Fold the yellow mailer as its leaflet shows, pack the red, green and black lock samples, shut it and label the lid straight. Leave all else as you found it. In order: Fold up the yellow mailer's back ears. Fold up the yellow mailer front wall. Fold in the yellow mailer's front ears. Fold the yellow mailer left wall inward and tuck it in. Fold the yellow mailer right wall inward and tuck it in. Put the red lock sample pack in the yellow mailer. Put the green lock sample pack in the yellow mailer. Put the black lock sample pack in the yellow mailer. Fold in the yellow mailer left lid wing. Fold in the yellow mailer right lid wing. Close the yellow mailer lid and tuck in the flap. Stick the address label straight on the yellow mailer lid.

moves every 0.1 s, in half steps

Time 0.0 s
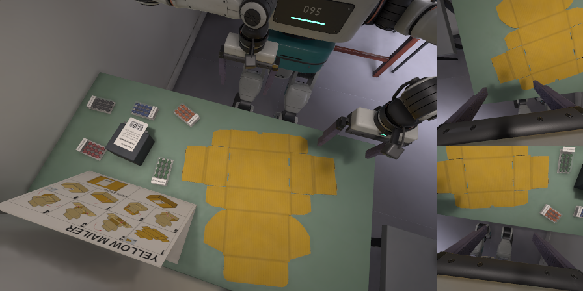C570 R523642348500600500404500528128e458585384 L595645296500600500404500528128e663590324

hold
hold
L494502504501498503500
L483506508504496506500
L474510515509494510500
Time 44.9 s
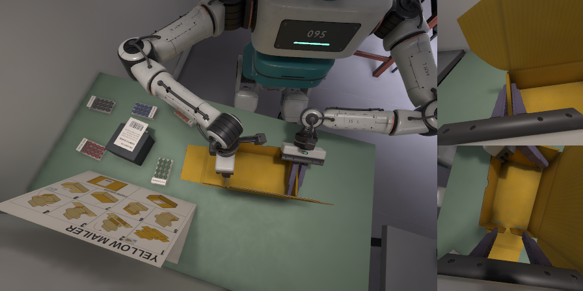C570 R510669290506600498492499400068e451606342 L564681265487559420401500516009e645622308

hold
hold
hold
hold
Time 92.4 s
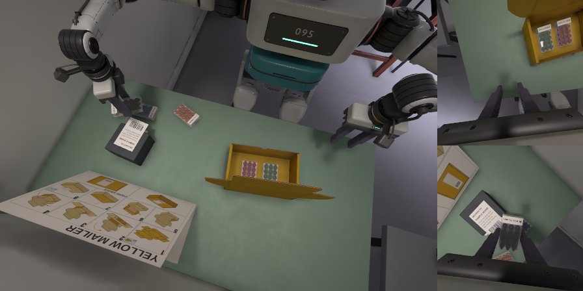C570 R427656337499600500474500596055e433602410 L599654304500600500404500529042e672604310

R613500449501466498500
R612502446499468497500
R612500446499468497500
R614500447499466497500e514470428
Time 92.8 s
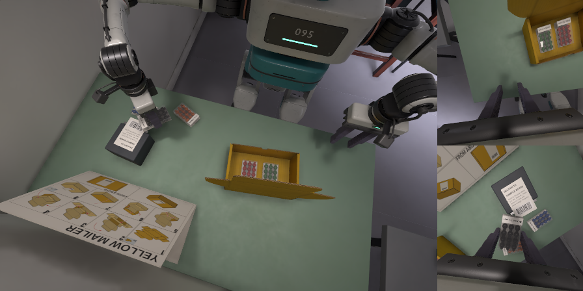C570 R452656325499600500450499587055e434597397 L599654304500600500404500529042e672604310

R614500447501466498500
R612500448501468498500
R612500448499468497500
R612500448499468497500
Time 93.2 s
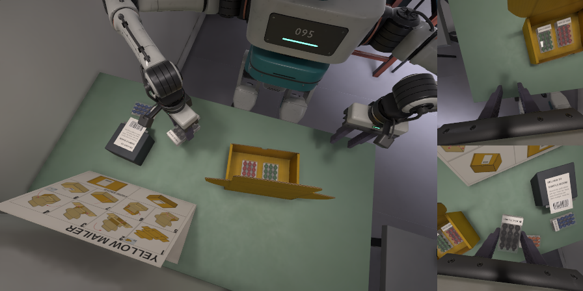C570 R477656313500600501430499571055e440592378 L599654304500600500404500529042e672603310

R612500448498466499500e549482412
R612500448498466499500e556482415
R612502448498468499500e565488415
R610506447499468497500e572494418
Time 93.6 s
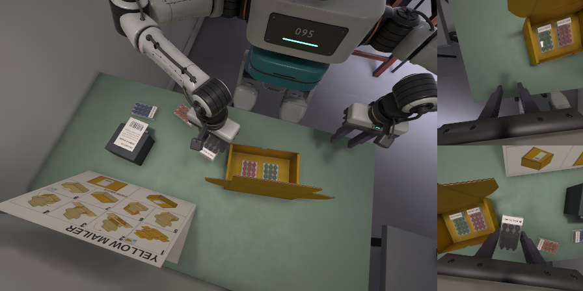C570 R502656302499600500414499551055e453588358 L599654304500600500404500529042e672603310

R610508447499468497500
R612510448498468499500
R612514448498466499500
R604516451498468499500e592510444
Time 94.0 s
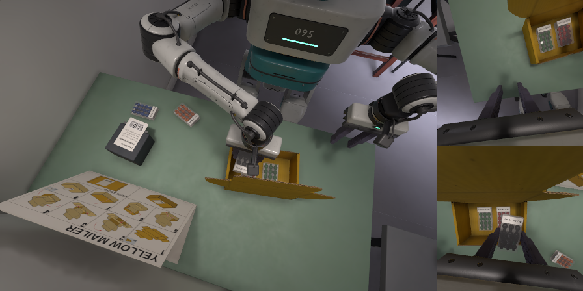C570 R527659290500600501404500527055e472590341 L599654304500600500404500529042e672603310

R577522461498478499500
R548524475498486499500
R521516487
hold
